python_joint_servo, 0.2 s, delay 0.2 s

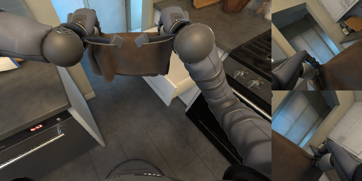R joints 50 19 -35 134 0 -103 39, 539 -116 1155, 61 -1 -79, 79 0 61, 0, tips 14 35 124, 22 50 126, 1 50 127, -12 47 122, -28 49 110. L joints 130 36 -121 133 32 -78 112, 539 109 1156, 62 0 -79, -79 0 -62, 2, tips 21 -37 124, 22 -55 127, 5 -53 126, -13 -47 121, -28 -49 109. Torso joints 694. Base. Camera 121 -4 1396, 58 -3 -81, -5 -100 0
right.servo_j([0.871, 0.340, -0.611, 2.332, 0.002, -1.796, 0.686])
right.gripper.move(0.000)
right.move_thumb(0.014, 0.035, 0.124)
right.move_index(0.022, 0.050, 0.126)
right.move_middle(0.001, 0.050, 0.127)
right.move_ring(-0.012, 0.047, 0.122)
right.move_little(-0.028, 0.049, 0.110)
left.servo_j([2.273, 0.635, -2.117, 2.327, 0.567, -1.358, 1.953])
left.gripper.move(0.002)
left.move_thumb(0.021, -0.037, 0.124)
left.move_index(0.022, -0.055, 0.127)
left.move_middle(0.005, -0.053, 0.126)
left.move_ring(-0.013, -0.047, 0.121)
left.move_little(-0.028, -0.049, 0.109)
torso.move(0.694)
base.move(0.000, 0.000, 0.000)

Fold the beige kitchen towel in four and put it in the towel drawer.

right.servo_j([0.871, 0.341, -0.610, 2.331, 0.002, -1.795, 0.685])
right.move_thumb(0.019, 0.068, 0.109)
right.move_index(0.019, 0.030, 0.115)
right.move_middle(0.005, 0.039, 0.120)
right.move_little(-0.027, 0.050, 0.110)
left.servo_j([2.272, 0.636, -2.118, 2.326, 0.566, -1.356, 1.952])
left.gripper.move(0.000)
left.move_thumb(0.019, -0.070, 0.108)
left.move_index(0.019, -0.032, 0.116)
left.move_middle(0.005, -0.043, 0.120)
base.move(0.093, -0.002, -0.037)
